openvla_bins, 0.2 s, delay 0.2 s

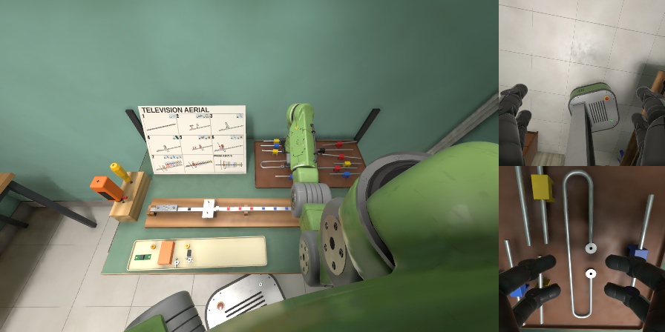R 178 -32 882, 0 57 82, 5 82 -57, 54, tips 19 -36 137, 18 34 133, -18 34 133, -18 -34 133. L -485 609 329, 0 57 82, -15 -81 57, 126, tips 18 74 147, 18 -74 147, -18 -74 147, -18 74 147. Base. Head -25 55. Camera 753, 0 -57 -82

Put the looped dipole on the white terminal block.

128 129 129 128 128 128 106 128 128 124 128 132 129 128 132 130 128 124 129 128 128 128 128 128 128 255 128 128 128 128 128 128 128 128 128 128 128 128 128 128 128 128 128
